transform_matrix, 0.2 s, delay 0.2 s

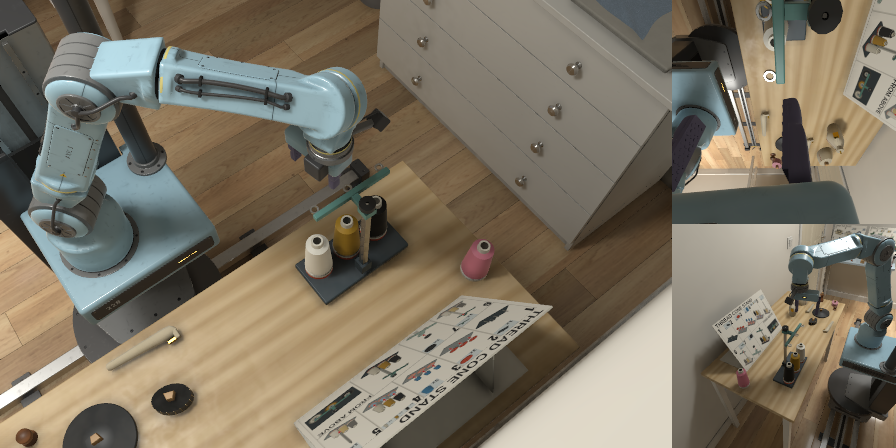R 411 358 358, 0 0 -100, 98 19 0, 72. Base. Camera 846 40 1228, -37 28 -88, 61 79 -1
matrix: -0.193 0.981 0.001 0.411 0.981 0.193 0.001 0.358 0.000 0.001 -1.000 0.358; gripper: 0.072
base: 0.000 0.000 0.000

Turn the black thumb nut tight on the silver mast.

matrix: -0.192 0.981 -0.003 0.400 0.981 0.192 -0.002 0.348 -0.001 -0.003 -1.000 0.359
